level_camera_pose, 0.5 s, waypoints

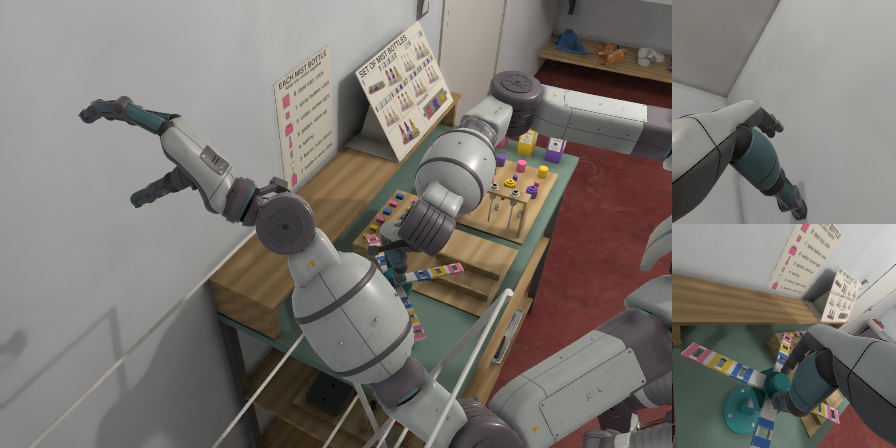R 97 928 910, 0 100 1, -18 -1 98, 20, tips 22 29 154, 24 83 155, 9 56 79. L -319 457 685, -97 18 16, 17 98 -10, 119, tips 21 14 152, 30 -130 154, 6 -130 154. Camera 1158, -2 65 76, 100 4 0
R524732478500600501482499598020t500500500i500500500m500500500 L420614421403518516517598490119t500500500i500500500m500500500

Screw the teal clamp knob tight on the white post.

R524731478501600500411501546026t500497499i499505500m500499501
